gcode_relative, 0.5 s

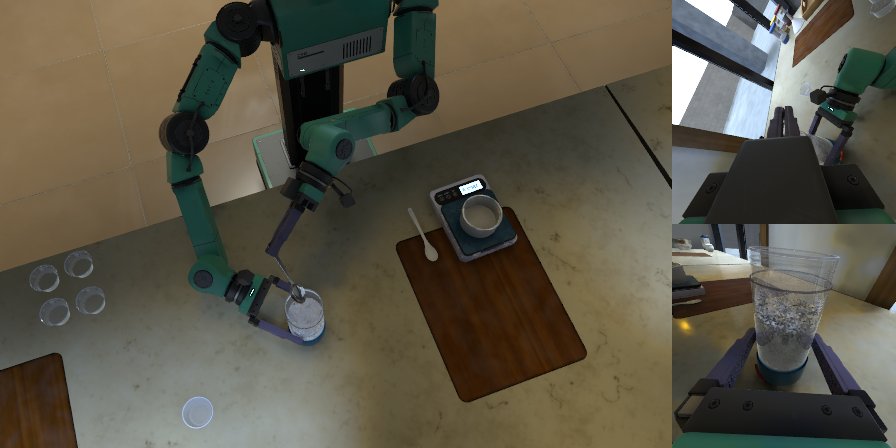R 650 -254 62, 65 72 -24, 75 -67 0, 79. L 555 -278 256, 59 -74 -33, -63 -17 -75, 2. Camera 1028 -317 1363, -40 14 -91, 33 94 0

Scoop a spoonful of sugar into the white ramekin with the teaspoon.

T1 G91 G1 X2.3 Y3.4 Z-0.8 A0.0 B0.0 C0.0 S69.4
T2 G91 G1 X0.0 Y0.1 Z0.0 A0.0 B0.0 C0.0 S0.3
